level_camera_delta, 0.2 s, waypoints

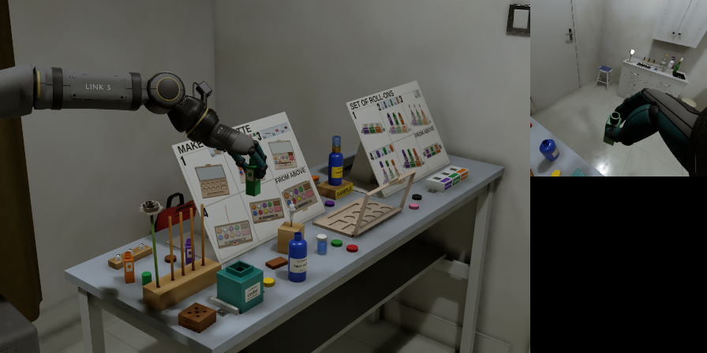R -21 410 1170, 31 83 47, 83 0 -56, 16, tips 12 24 104, 17 52 106, 3 53 105. Base. Camera 739, 0 34 94, 100 0 0

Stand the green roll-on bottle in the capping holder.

R500500500500500500486t501516495i499488496m500494498 B498437550
